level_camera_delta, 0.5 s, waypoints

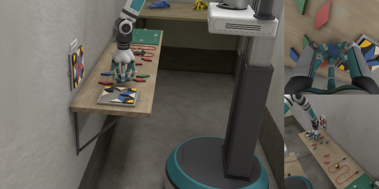R -68 607 1410, 0 100 1, -54 0 -84, 31, tips 0 -22 146, 25 -7 147, 16 21 147, -14 17 146, -15 -5 146. Base. Camera 645, 2 44 90, 100 -4 0

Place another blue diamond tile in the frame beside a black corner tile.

R490481457510440502485t500503499i493501497m495495497r503499499l506502497
